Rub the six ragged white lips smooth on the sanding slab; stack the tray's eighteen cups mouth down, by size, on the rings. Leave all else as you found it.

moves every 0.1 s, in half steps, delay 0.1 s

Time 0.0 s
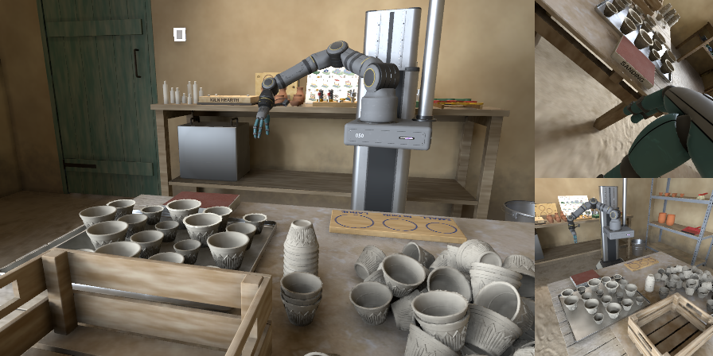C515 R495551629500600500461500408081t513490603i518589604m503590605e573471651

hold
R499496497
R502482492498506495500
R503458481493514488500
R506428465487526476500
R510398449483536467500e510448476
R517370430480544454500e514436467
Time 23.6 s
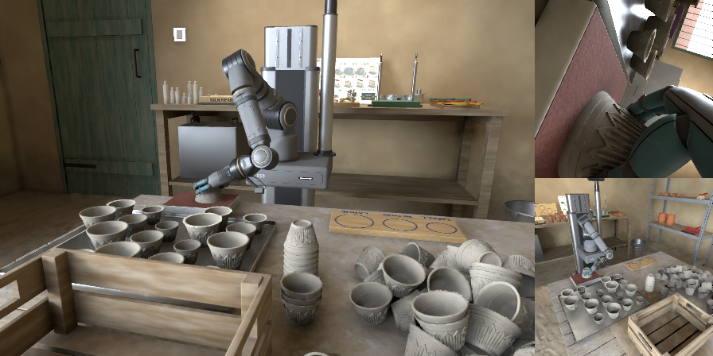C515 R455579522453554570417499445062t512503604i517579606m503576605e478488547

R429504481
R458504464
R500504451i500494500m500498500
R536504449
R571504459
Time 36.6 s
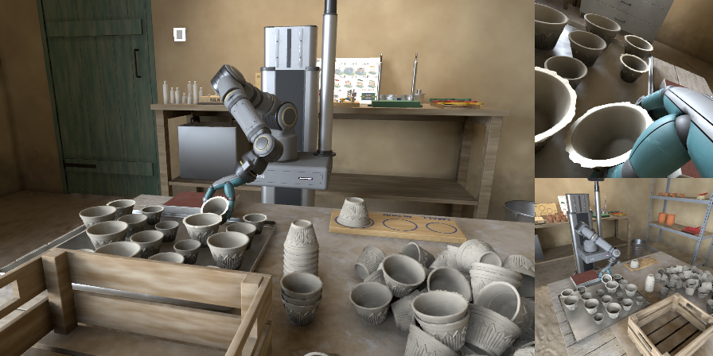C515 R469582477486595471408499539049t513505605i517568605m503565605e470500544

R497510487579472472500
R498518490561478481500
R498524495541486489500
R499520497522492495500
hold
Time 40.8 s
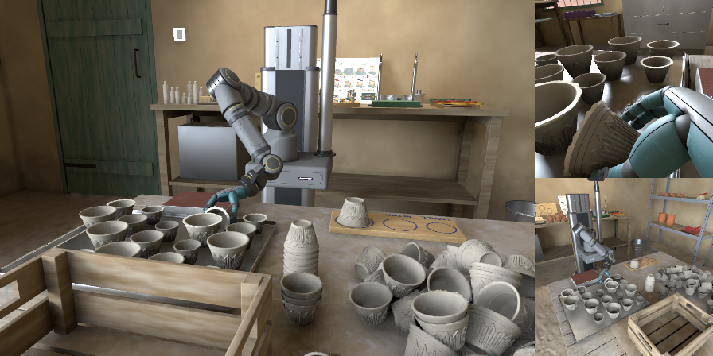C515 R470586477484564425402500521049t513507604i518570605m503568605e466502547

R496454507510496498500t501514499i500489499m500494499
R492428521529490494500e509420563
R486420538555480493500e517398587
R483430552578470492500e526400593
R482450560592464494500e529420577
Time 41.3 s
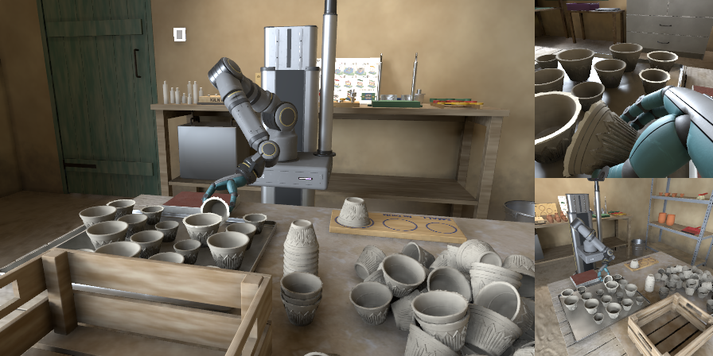C515 R469578480488574434401499516048t512508604i518570605m503567605e467492554

R483468561597460497500e524450550
R485480562600460500500e516476521
R487488563601458508500e509494495
R489492564603458513500e507506477
R491494564602458519500e508514461
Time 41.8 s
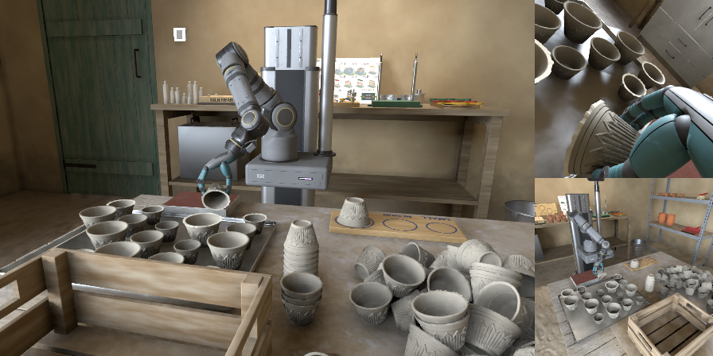C515 R466572494498600491401497490048t512508604i518570605m503567605e472481564

R491496564601458525500
R490500566597460530500
R490510566594460535500
R492526561582464536500
R493546550568470534500
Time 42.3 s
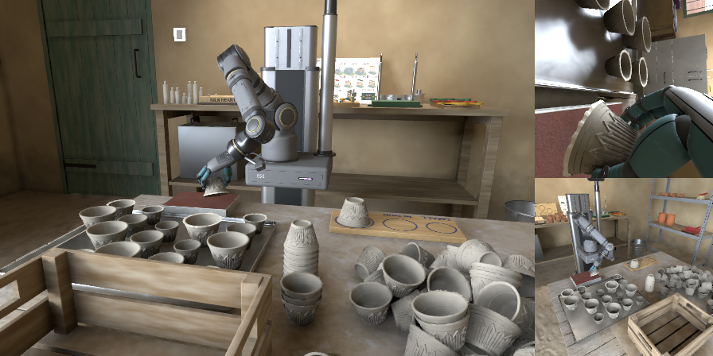C515 R463571509475581552408498460048t513508604i518570605m503567605e474484555

R496556536548478526500
R497554523528486516500t500515498
R499538511
R500522504
hold
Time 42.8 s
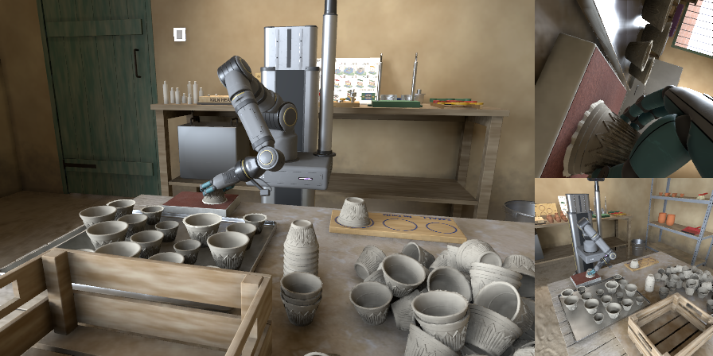C515 R461580517454555570416499446048t512508604i518570605m503567605e476494544

hold
hold
R488504521e486498515
R472504538
R446504547
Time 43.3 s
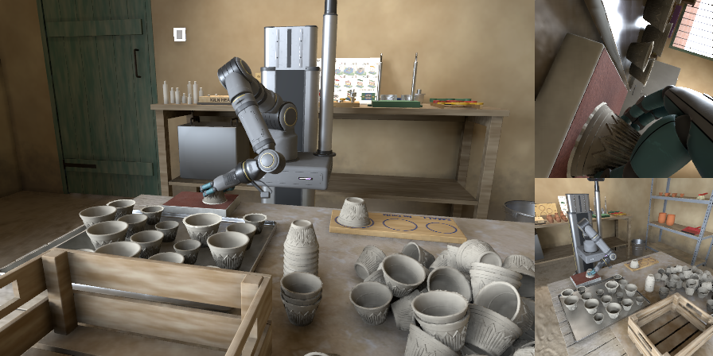C515 R461580517453554570416498445048t510507604i517569605m503566605e476494543

R423504542t503516499i501491499m501496500
R408504524
R407504503
R428504478
R458504459e487518494
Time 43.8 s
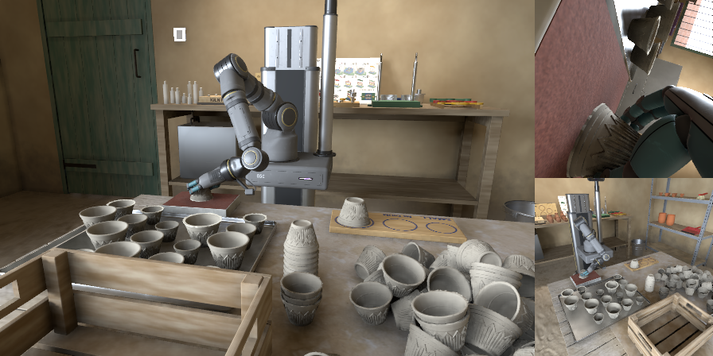C515 R448580523453554570416498445048t510506604i517568605m503566605e471491550

R501504449e497524479
R539504448e507526468
R573504460t504517499i500493500
R590504475
R589504500
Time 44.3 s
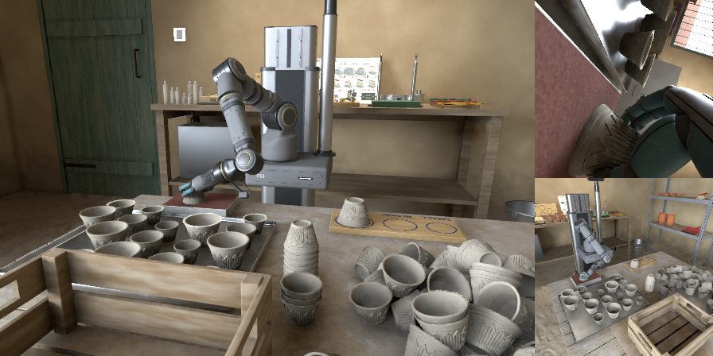C515 R447580515453554570416498446048t511507604i517569605m503567605e471495547

R573504523i501489499m500494499
R538504541
R501506552
R459506551e478482536
R429506545e472484542
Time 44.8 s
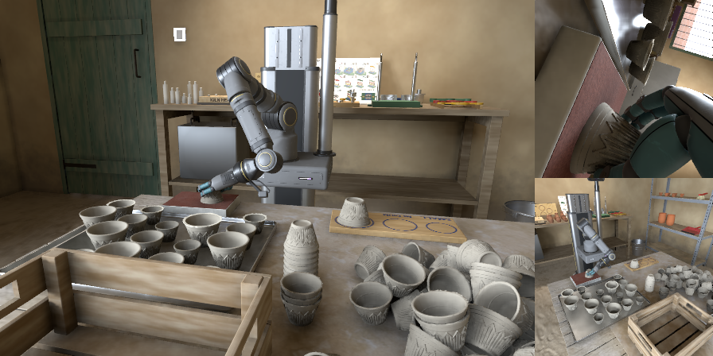C515 R459580519453554570416498445048t511509604i517571605m503568606e475493545

R410506525e472490540
R409506504e477498529
R428504478e483508512
R457504461t505517499i500492500m500497500
R501504449
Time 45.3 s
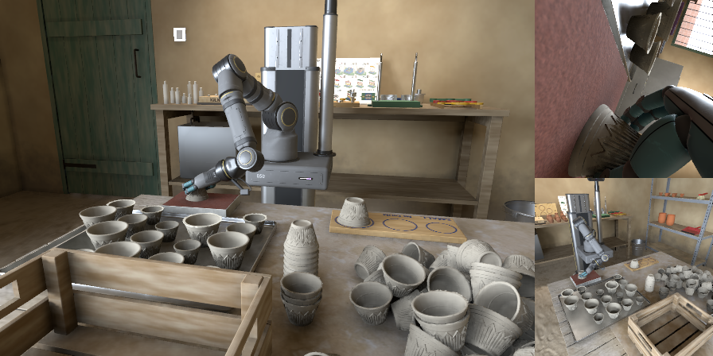C515 R445580522453554570416498446048t510506604i517568605m503566605e470492551

R537504447
R571506459
R590506475
R589506500
R575504519t506514499i501489499m501493498e512502488
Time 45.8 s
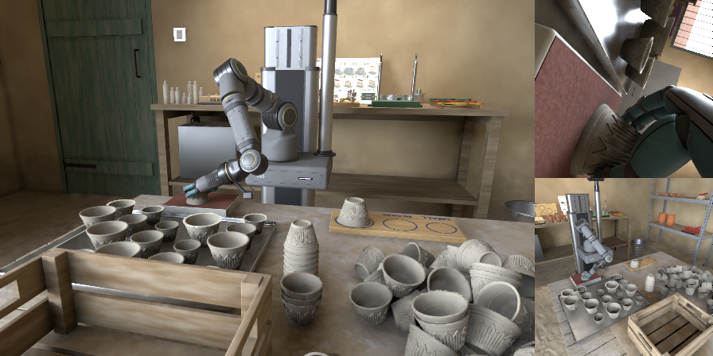C515 R451580514453554570416498446049t510508604i517571605m502568606e473495545

R549504522
R528504516
hold
hold
hold
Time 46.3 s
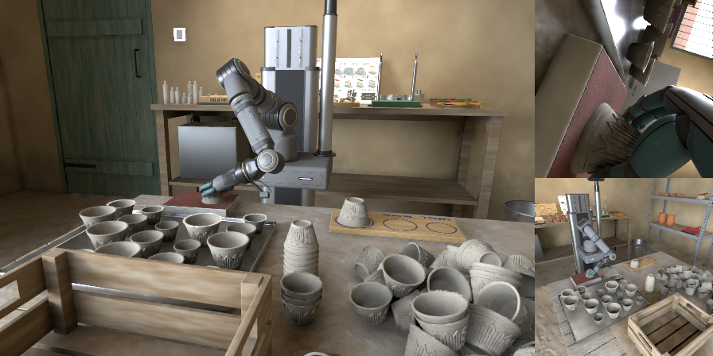C515 R461580517453554570416498445048t511509604i517571605m503568606e475495544

R519486494499494497500
R540468482499486497500
R577450462498470499500
R606442448500458500500t500514498m500495499e570458485
R630446435499446502500
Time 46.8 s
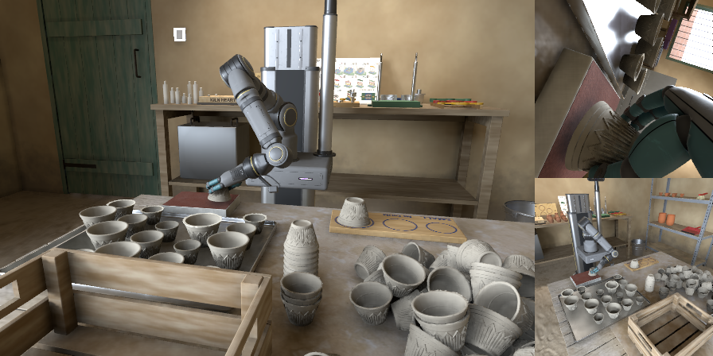C515 R468575513447555565422499438048t516508605i518570605m503567605e477492544

R645450429499440502500
R650456427500438500500t498515499
R652460428500438500500e566494475
R654466431500436500500e563502476
R656470437500436500500e561506476
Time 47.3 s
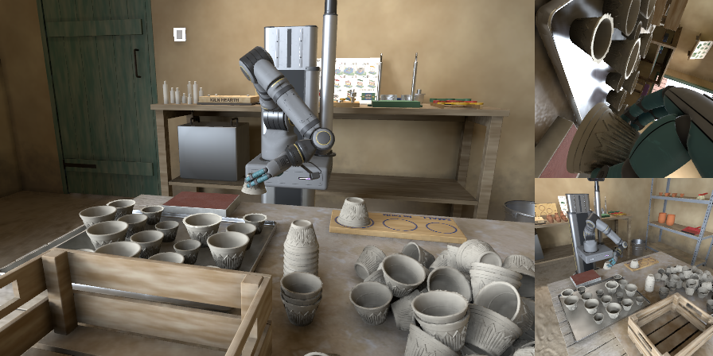C515 R496566498425554538453498412048t513508605i518570605m503567605e493487539

R657474444498434499500e562506479
R659478449498434499500e563508482
R662484457498432499500e562510484
R663490462500432500500e563514484
R664494471500432500500e563514486
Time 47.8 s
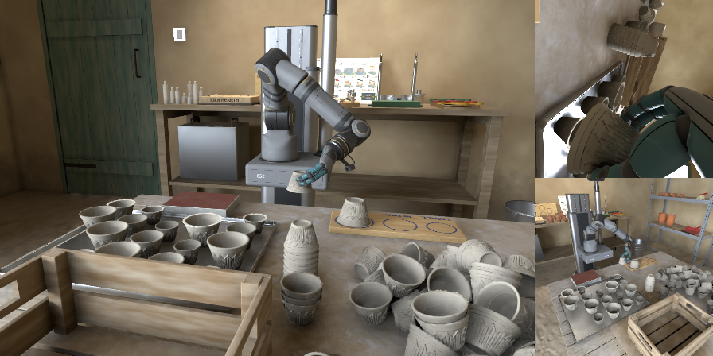C515 R528561486416554501497498400048t513508605i518570605m503567605e505488535

R664500479500434500500e562516488
R665506486498434499500e562520488
R665514490498432499500e559526489
R662522493498432499500e559530489
R659536494501434498500e558538486
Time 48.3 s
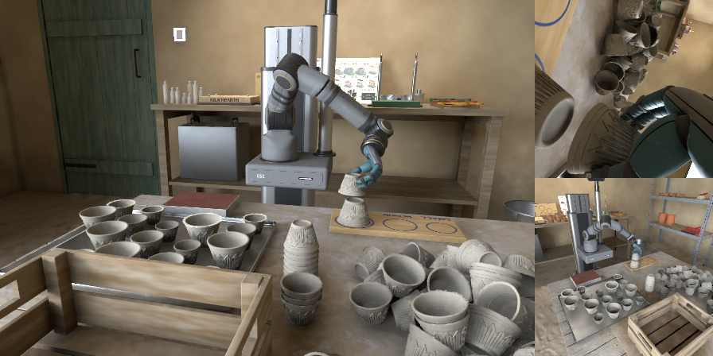C515 R562562481424554463542497409048t513508605i518570605m503567605e518492532

R645556496501440498500t499515498e559548484
R625574495501448498500e555558483
R589584497500462500500e546560485
R553580497500476500500
R523558498
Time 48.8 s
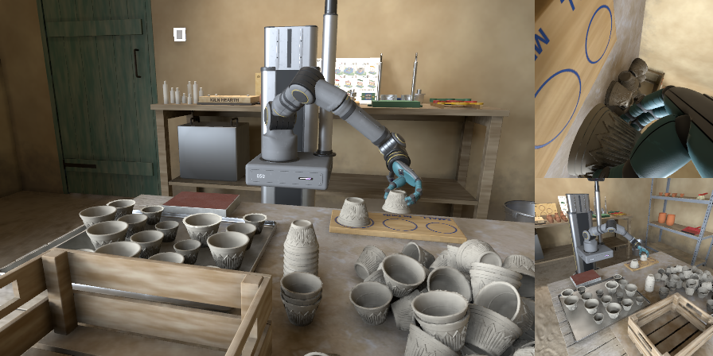C515 R588574480442554439572498430048t511508604i518570605m503567605e530502530

hold
hold
R498502499
hold
hold
hold
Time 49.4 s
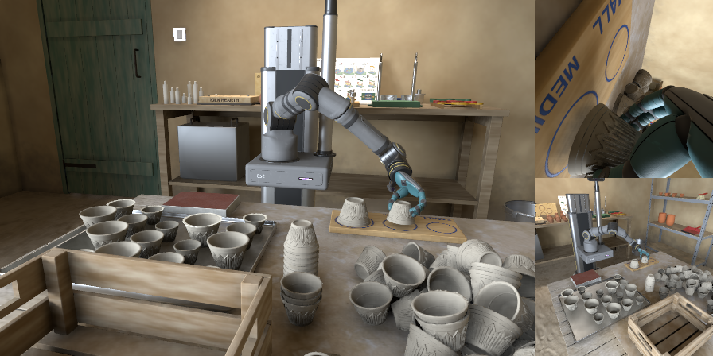C515 R590580480444554437574498433048t511508604i518570605m503567605e533506529

R497512501504500497500
R497524501504500496500
R497524501
hold
hold
Rt502515499m501495499
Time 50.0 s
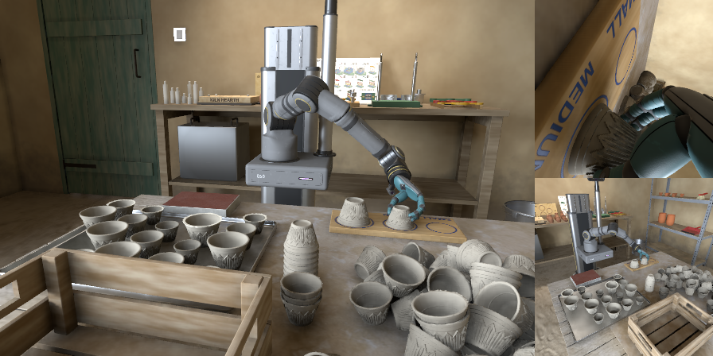C515 R590583480445556438574497433048t511508604i518570605m503567605e533508528

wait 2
R497500501t501508500i500495500m500498500
Rt500501500i500501500m499500500
R497498501t500499500m500501500
R497492501501500498500t500499500i500502500m500502500
R496472503502504496500t500498500i500502500m500502500
R488448505504510496500t500498500i500503500m500503500
R462418506510524489500t501493500i500508500m500510500e458450508
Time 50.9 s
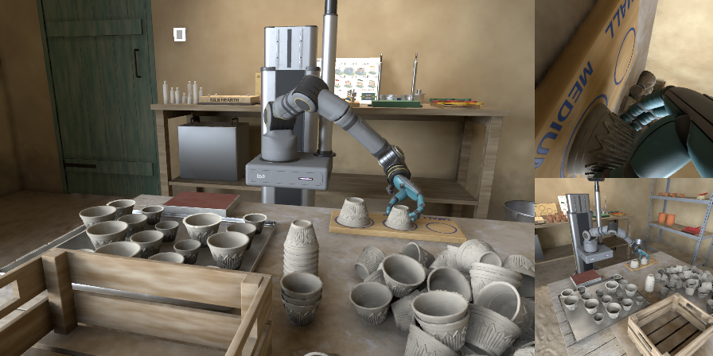C515 R590582480446557438574497433053t510505604i518572605m503569606e532507528

R429400503516540481500i500506500e432436511
R393400496520554472500t502496500i500504500e408432515
R371408490521564466500e398434521
R356424485521568461500m501501500e391442527
R351434482519572458500e388450532
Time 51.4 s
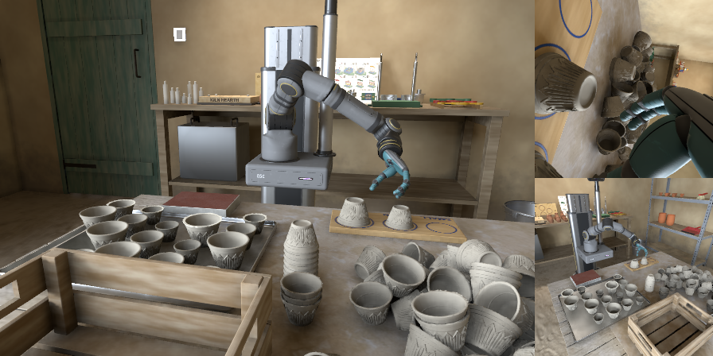C515 R576566481441570460553496415067t512499604i518579605m503579606e519495530

R344444481515572456500e388458538
R341450479509574455500e388466545
R340456481504574455500e391472553
R339462483500574455500e397478560
R339468487495572455500e400482567
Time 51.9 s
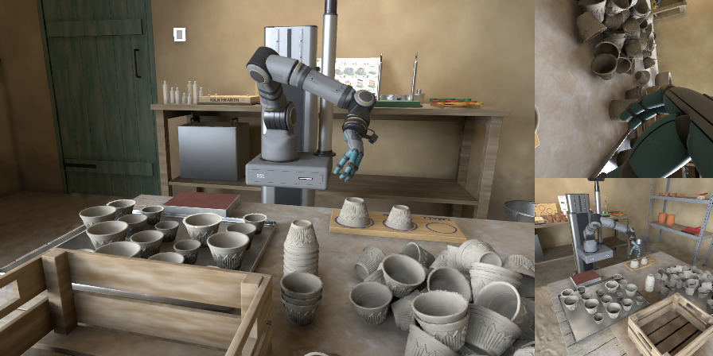C515 R546555478454589494505496400067t512499604i518579605m504579606e496487538

R336474493491574455500e406486574
R336480497486574455500e410490578
R335486504483574458500e417496582
R337492509477574460500
R337500513474574463500
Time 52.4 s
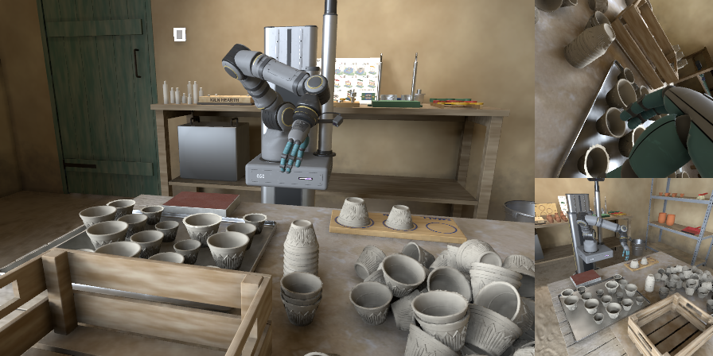C515 R514550477485599504455497411067t512499604i518579605m504579606e477484553

R339506519469574464500
R341512524467574468500e449510586
R345518530462574472500e456512585
R347526534461574476500e462514577
R352532538458574481500e469514572
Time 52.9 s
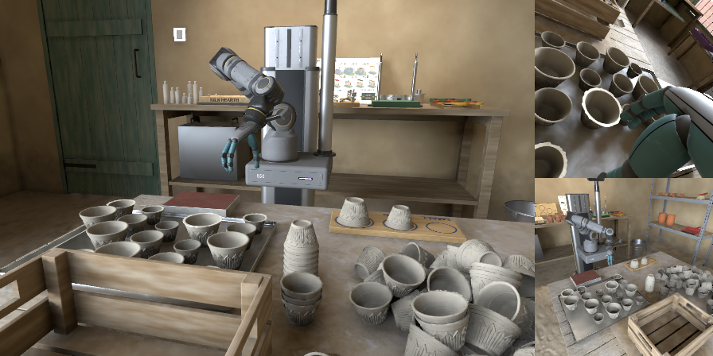C515 R486551479507599487419498441067t512499604i518579605m504579606e465485570

R354538544456574485500e474518563
R356544547453572490500e476522553
R359550551453572495500e475528541
R362552550453572499500e471536528
R363556551454572504500e468548515
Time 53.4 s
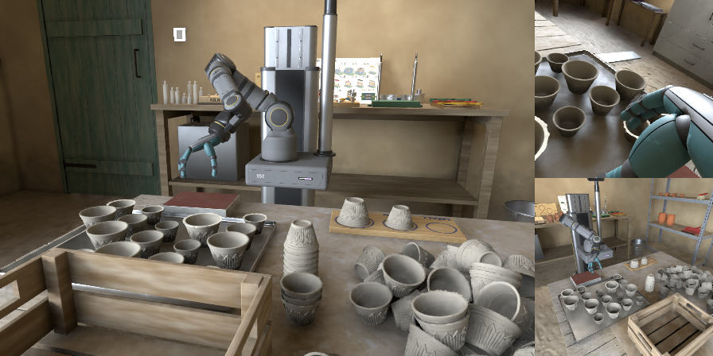C515 R453559487502588452400499494067t512499604i518579605m504579606e459489583

R364556549454572508500e464558505
R366558550455572514500e463566493
R372556546458570517500e464572482
R379554543462566519500e468576475
R396548535468556520500e474572472
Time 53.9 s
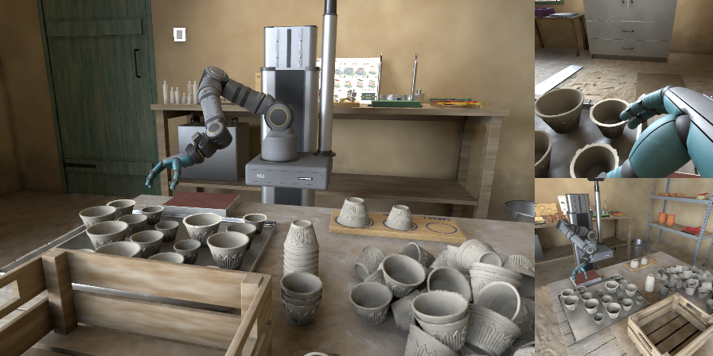C515 R425569496469569434409500542067t512499604i518579605m504579606e452500584

R419542529476544517500
R449528517487528513500
hold
R492504503498506504500
hold
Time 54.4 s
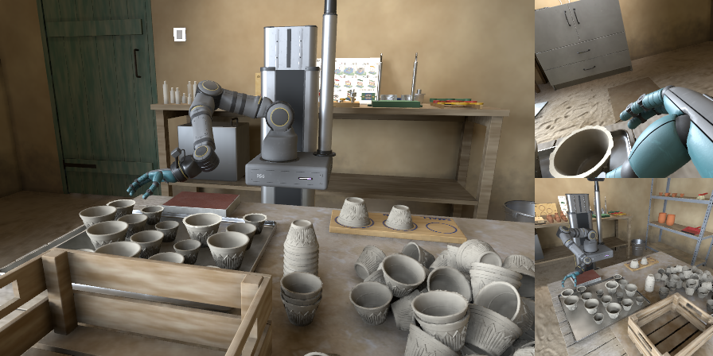C515 R409576502444553437425500566067t512499604i518579605m504579606e448511580

R500500500
hold
R493510492
R482530478
R472546466
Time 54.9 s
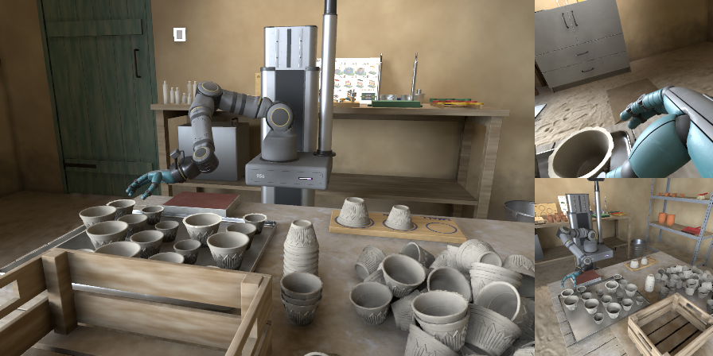C515 R408577501443553437426500567067t512499604i518579605m504579606e448511579

R467550459
R466546461
R469536464
R476526472
R486514484
